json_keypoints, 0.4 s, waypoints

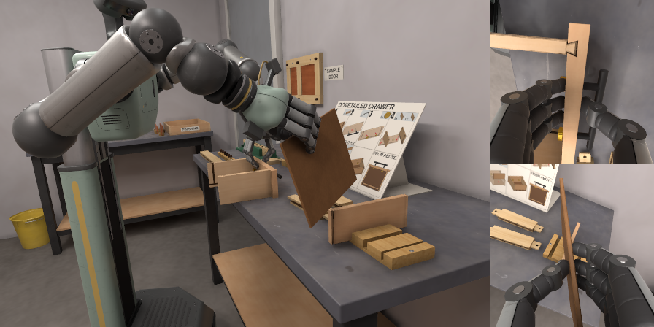R 565 -558 1044, 75 36 -56, 59 -76 29, 0, tips 0 -10 144, 23 7 146, 0 6 146, -23 6 147. L 499 -41 885, -6 -2 -100, 97 23 -7, 12, tips 0 16 144, 23 -14 146, 0 -14 146, -23 -13 146. Base. Camera 442 -1158 1141, 1 97 -22, 100 -2 -7
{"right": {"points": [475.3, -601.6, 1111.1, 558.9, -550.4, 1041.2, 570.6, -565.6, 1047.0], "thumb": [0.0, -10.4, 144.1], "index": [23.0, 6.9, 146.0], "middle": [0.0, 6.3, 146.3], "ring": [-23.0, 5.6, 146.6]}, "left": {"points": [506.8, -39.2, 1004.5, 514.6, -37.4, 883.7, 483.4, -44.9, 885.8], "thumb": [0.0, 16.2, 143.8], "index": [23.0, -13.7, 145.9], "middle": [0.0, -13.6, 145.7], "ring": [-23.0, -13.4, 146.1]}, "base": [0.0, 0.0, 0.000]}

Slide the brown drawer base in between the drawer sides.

{"right": {"points": [349.7, -551.7, 1060.3, 437.7, -490.2, 1005.7, 450.1, -502.4, 1015.6], "thumb": [0.0, 13.3, 131.2], "index": [23.0, -4.6, 140.7], "middle": [0.0, -7.7, 139.3], "ring": [-23.0, -7.4, 140.6]}, "left": {"points": [506.6, -38.8, 1002.9, 508.5, -38.2, 882.5, 489.1, -42.9, 883.8], "thumb": [0.0, -6.6, 132.0], "index": [23.0, -0.9, 141.0], "middle": [0.0, -1.8, 140.9], "ring": [-23.0, -0.5, 141.2]}}
